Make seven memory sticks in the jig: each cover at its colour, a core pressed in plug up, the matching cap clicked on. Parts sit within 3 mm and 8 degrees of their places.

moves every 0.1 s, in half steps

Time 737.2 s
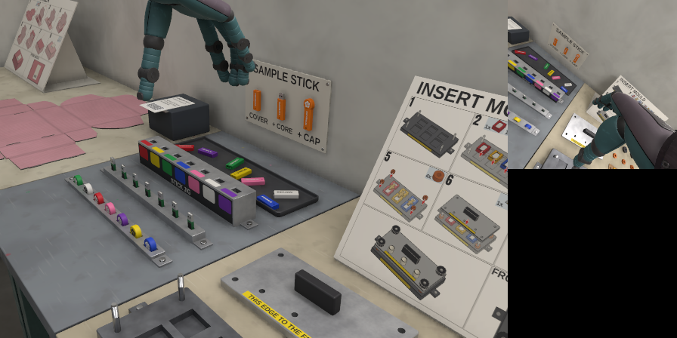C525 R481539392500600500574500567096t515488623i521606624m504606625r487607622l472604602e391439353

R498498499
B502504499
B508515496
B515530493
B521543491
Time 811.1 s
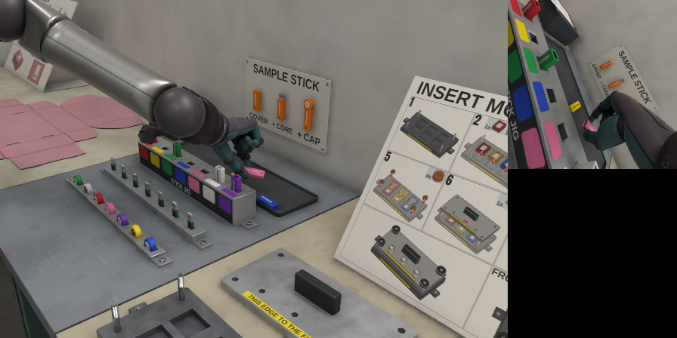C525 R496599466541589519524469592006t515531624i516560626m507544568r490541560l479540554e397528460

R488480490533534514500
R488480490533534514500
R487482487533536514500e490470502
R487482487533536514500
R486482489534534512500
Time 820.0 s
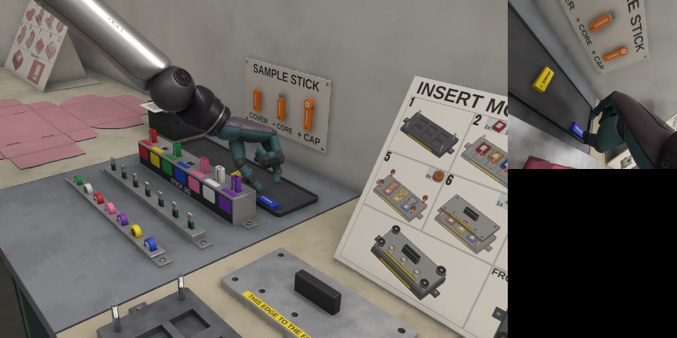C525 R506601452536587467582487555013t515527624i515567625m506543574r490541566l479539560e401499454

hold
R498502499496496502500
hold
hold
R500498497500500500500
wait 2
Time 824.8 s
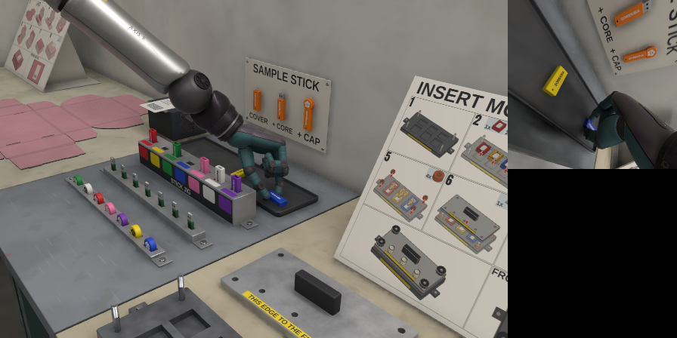C525 R509607455528587458583500556005t514533624i515562625m506544569r490540561l479539555e407502452

R495458496521514497500i501494499m500500497r499501498
R490454497532522496500t502505499i501495499
R484452497538526495500r500501500
R478454498541528495500t501505499l501500501
R474456500541528495500m500500501r500500501
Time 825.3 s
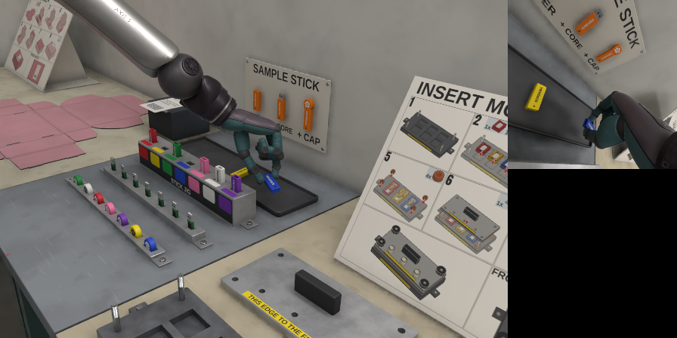C525 R506598456525594475591486540005t515533625i516562626m506544567r490542560l479540554e404494451

R469460500542528493500
R467462502541528495500
R466464500541528495500
R466466500541528495500
R463468501542528493500
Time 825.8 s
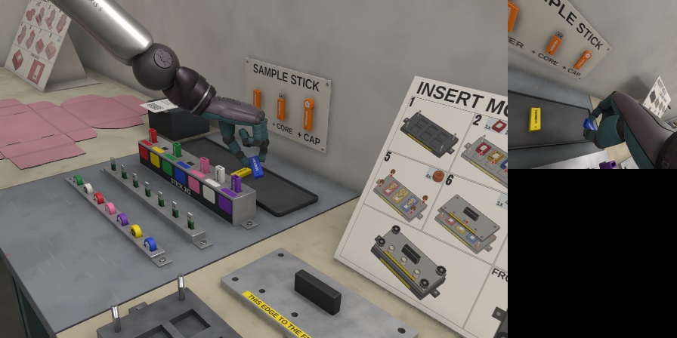C525 R499591458527596498595474515005t515533625i516562626m506544568r490541560l479540555e396488452

R462470502540528492500
R459470502539528493500
R459472502541528495500e449492512
R459474502541528495500e450494510
R459476502541528495500
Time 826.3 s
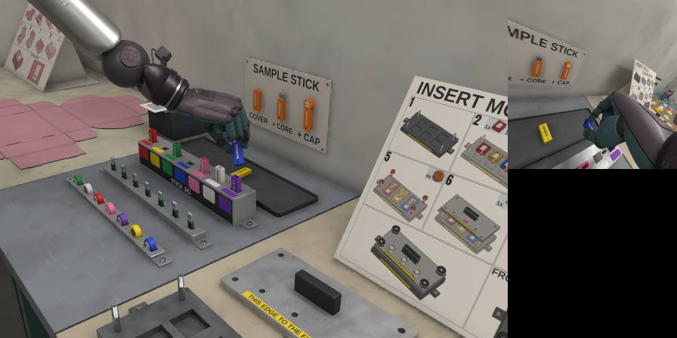C525 R491585459533592520594469487005t515533625i516562626m506544568r490541560l479540555e386485454

R458478504542528493500
R455480504541528495500
R453482503542528493500
R452484505541528495500
R452488505541528495500
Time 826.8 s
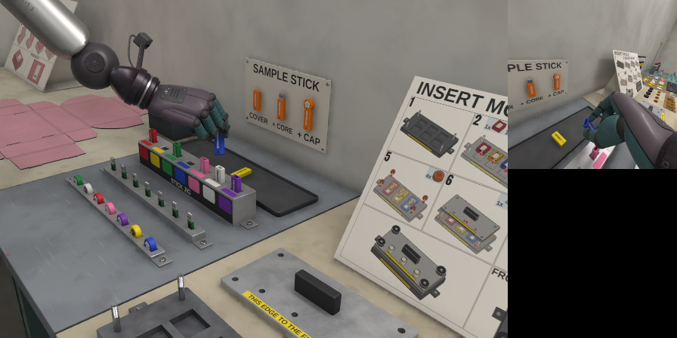C525 R482581462543582539588473460005t515533625i516562626m506544568r490541560l479540555e375485455

R452490505541528495500
R452496505540528492500
R452502507540528492500
R454512506539528493500
R456520506541528495500
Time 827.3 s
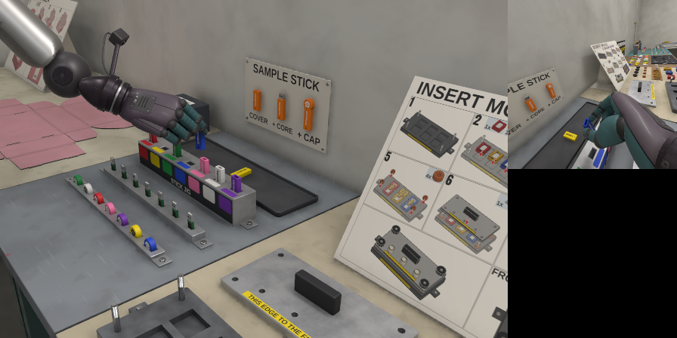C525 R473581464555566551576484437005t515533625i516562626m506544568r490541560l479540555e363489458

R463532503541528495500
R472540503542528493500
R482540500535522495500
R491528498524516496500
R497514497
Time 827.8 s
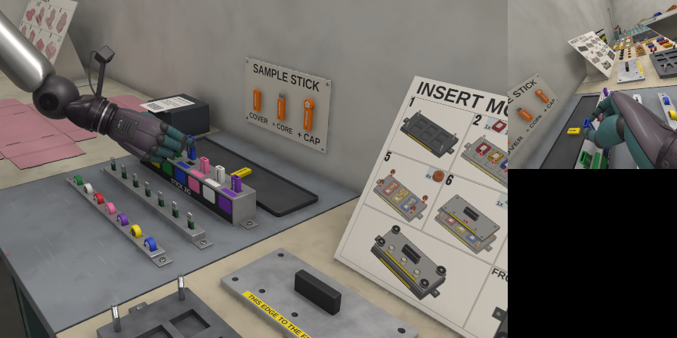C525 R468587465566551555564499423005t515533625i516562626m506544568r490541560l479540555e359496460

hold
hold
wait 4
R500502497496504505500
R498506499492506509500e500494497
R499512502492506509500
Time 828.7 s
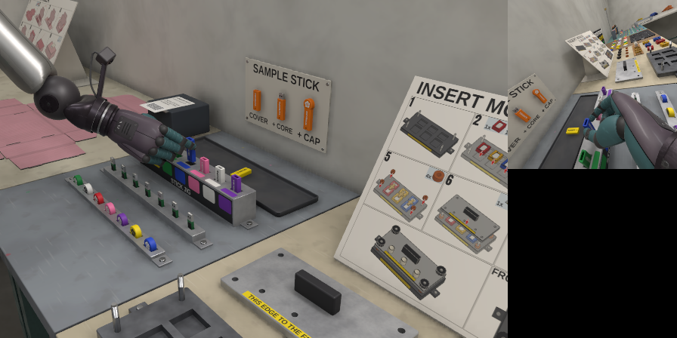C525 R468588465567553553562500422005t515533625i516562626m506544568r490541560l479540555e359496460

R499516502
R498516499
R500518497
R500516497
R500516497t500504499i500496499
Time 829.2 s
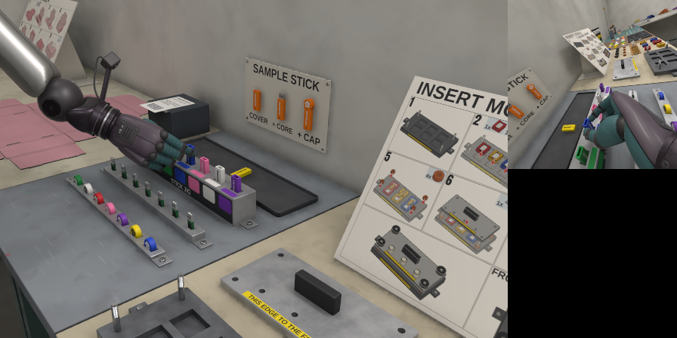C525 R468592465566555551561499421005t515533625i516562626m506544568r490541560l479540555e359499461

R500514497t500501500i500499500
R500512497t500499500i500501500
Rt500497500i500503500
Rt500495500i500505500
Rt500494500m500500502r500500502l500500502
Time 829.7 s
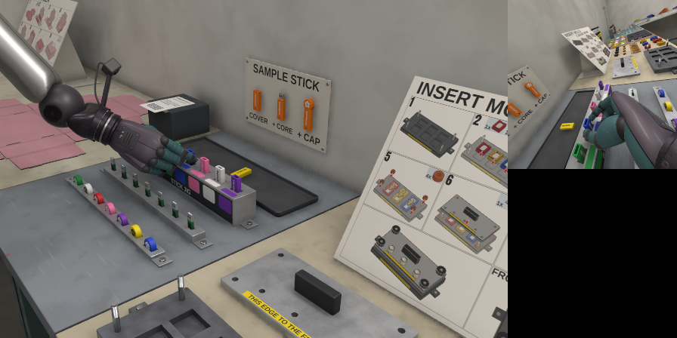C525 R468594465566555551561499421010t515530625i516565626m506544568r490541560l479540555e360501462

Rt500497500i500502500r500499503l500499503
Rm500501503r500498503l500498503
Ri499499499m500500502r500499503l500499503
R500488497m500500502
R500470497m500500502
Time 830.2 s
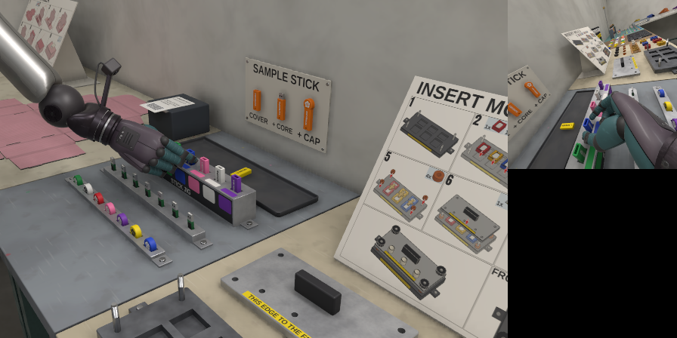C525 R468594465566555551561499421013t515527625i515567625m507544571r490540565l478539559e360500462

R504452501495498506500m500500502r500500501
R516444508486496517500m500500502
R533452517476494526500
R549472525470494533500
R557492532468492536500
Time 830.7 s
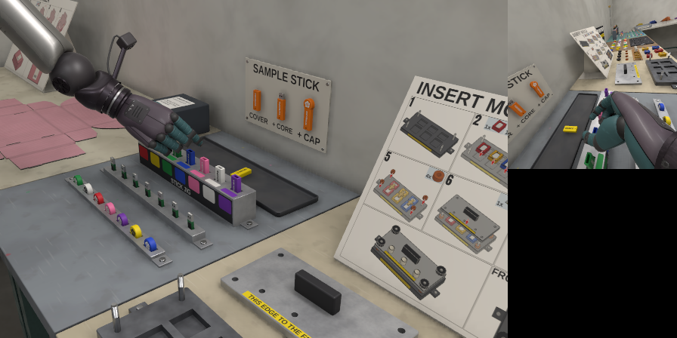C525 R472586468557568545563498423013t515527625i515567625m507543574r490540566l478539559e370484455

R561508533468492536500
R560516534468490536500
R560522534468490536500
R559526533468490536500
R557532532468492536500
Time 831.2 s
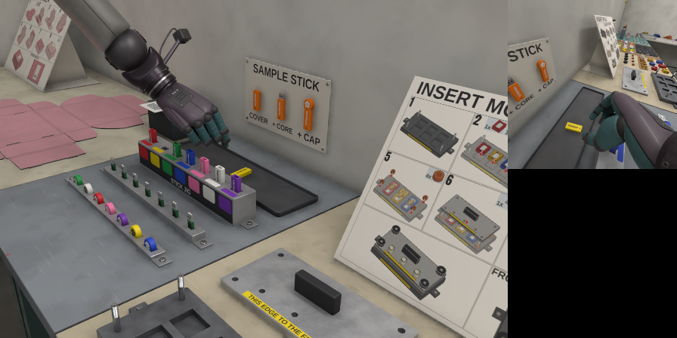C525 R484590475535589530568497427013t515527625i515567625m507543574r490540566l478539559e400478444

R554536529468492536500
R553538531467492537500
R550542528467492537500
R548546527468492536500
R536542519475492531500
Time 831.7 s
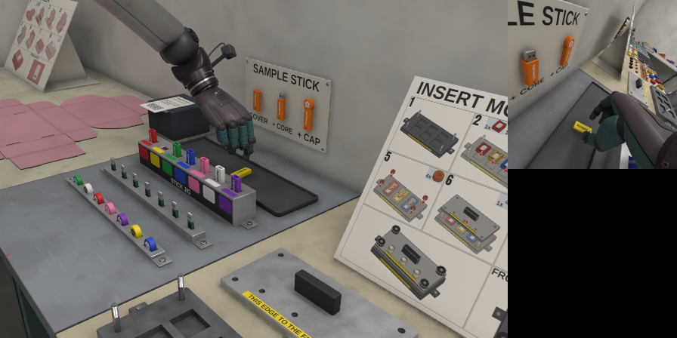C525 R494599480510599508572498431013t515527625i515567625m507543574r490540566l478539559e420495440

R522530511482494522500
R510514503
hold
R501500498
hold
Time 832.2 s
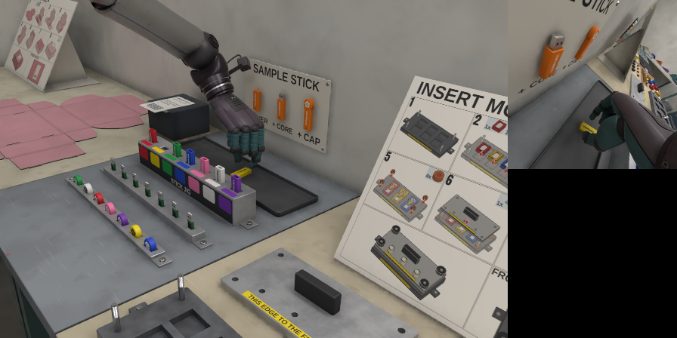C525 R496603482500600500574500432013t515527625i515567625m507543574r490540566l478539559e425505441

hold
hold
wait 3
R500510497e496512507
R498520496
R498526496
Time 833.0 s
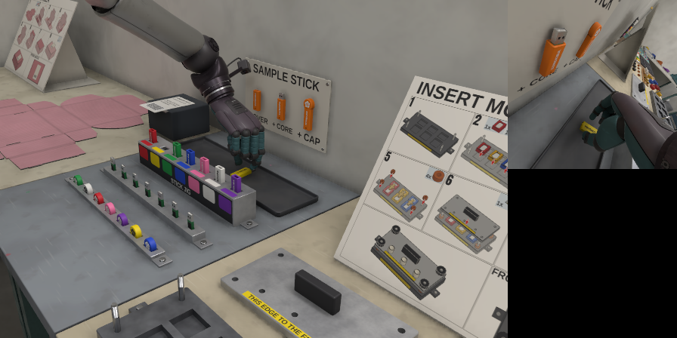C525 R496605482500600500574500432013t515527625i515567625m507543574r490540566l478539559e424506441

R498524499t500507499i500496500
R498518499
R498512499i500496500
Rt500504500i501496500
R500504497t500499500i500498500
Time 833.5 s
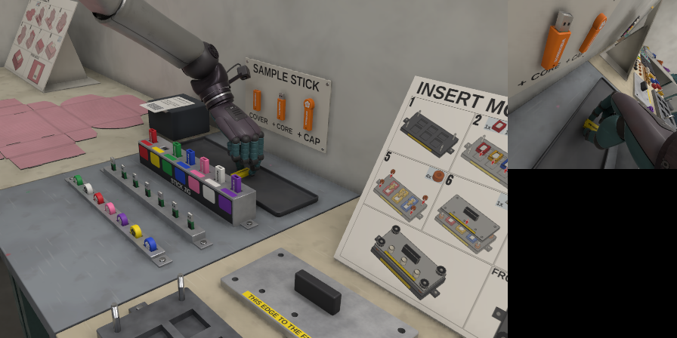C525 R496608482501600500574500432006t515533624i515564626m507544574r490540566l478539559e424509442

Rt500502499i500496499
Rt501504498i501495498m500500497r500500497l501501498
Rt501506499i501495499
Rm500500497r500500497l501500497
R497502497m500500497r500500497l500500498
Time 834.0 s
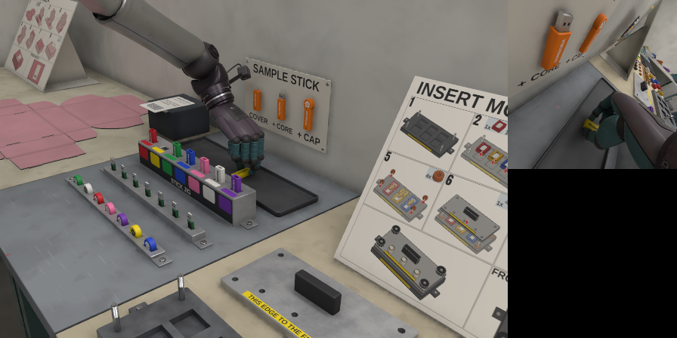C525 R497608482501600500574499432005t515533624i515562625m507544571r490540563l479539557e424509442

R497498497
R497496497502492501500m500500497r500501498l500501498
R497492497502478501500
R497490497500466500500
R498490499500458500500m500500499r500501499l500500499
